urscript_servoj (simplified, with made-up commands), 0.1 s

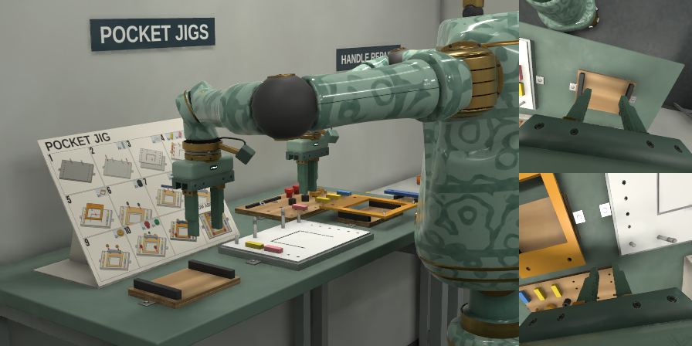R joints 92 55 -101 109 111 -92 103, 444 -270 87, 0 0 -100, 35 93 0, 25. L joints 91 50 -92 99 118 -103 61, 487 264 126, 0 0 -100, 35 94 0, 50. Torso joints 360. Base. Camera -39 1518 479, 31 -93 -19, -95 -32 -2
right: servoj([1.6061, 0.9665, -1.7595, 1.9046, 1.9310, -1.6122, 1.7984])
right: rq_move(197)
left: servoj([1.5901, 0.8766, -1.6008, 1.7347, 2.0648, -1.7930, 1.0599])
left: rq_move(139)
set_torso([0.360])
set_base([0.000, 0.000, 0.0000])

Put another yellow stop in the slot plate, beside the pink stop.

right: servoj([1.5913, 1.0855, -1.7405, 1.8624, 1.9398, -1.6145, 1.6392])
